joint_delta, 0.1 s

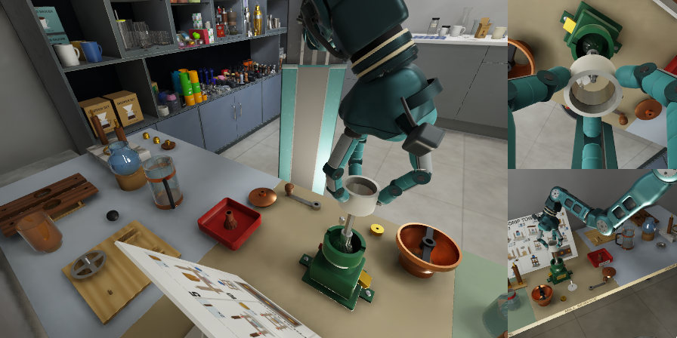R joints 3 33 73 35 -87 119, 590 38 233, 0 -1 -100, -47 -88 0, 46, tips 0 -31 152, 28 16 152, -28 16 152. Torso joints 836. Base. Camera 873 -66 447, -81 -15 -56, -16 99 -3

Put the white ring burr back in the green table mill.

R502495427510558447485t500516494i479487490m521488491 B500500500
